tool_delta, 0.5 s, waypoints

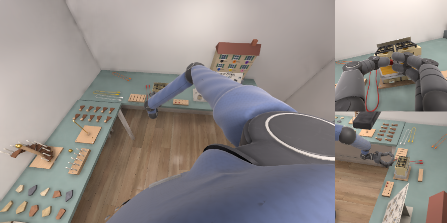R -95 810 842, 10 4 99, 95 28 -10, 3, tips 0 -14 159, 15 10 159, -15 13 161. Base. Camera 935, 0 80 61, 100 0 0

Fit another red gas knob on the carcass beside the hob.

R500496504502502500497t500502499i500501500m500498499 B500500500
